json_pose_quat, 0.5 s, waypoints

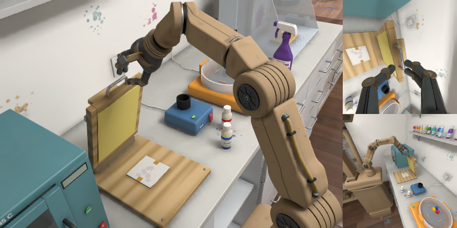R 532 -37 355, 69 15 -71, 72 -5 69, 17, tips 0 -16 122, 10 15 123, -10 15 123. Camera -7 379 744, 55 -57 -61, -75 -66 -6
{"arm": {"position": [0.532, -0.037, 0.355], "rotation": [0.208, 0.652, 0.656, 0.319], "gripper": 0.017, "thumb": [0.000, -0.016, 0.122], "index": [0.010, 0.015, 0.123], "middle": [-0.010, 0.015, 0.123]}}

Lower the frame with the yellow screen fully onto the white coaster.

{"arm": {"position": [0.549, -0.035, 0.349], "rotation": [0.230, 0.613, 0.690, 0.309]}}
